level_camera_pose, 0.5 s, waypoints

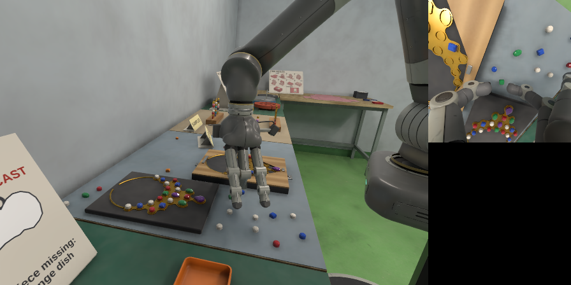R 70 292 536, 1 100 -7, 16 -7 -99, 28, tips 0 -27 158, 30 124 157, 0 24 161, -30 125 157. Base. Camera 1134, 2 33 94, 100 -5 0
R518573384501600493516493401028t500500500i500500500m500500500r500500500 B500500500

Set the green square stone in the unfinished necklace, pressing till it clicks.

R515576381501600491517491402028t500500501r500499500
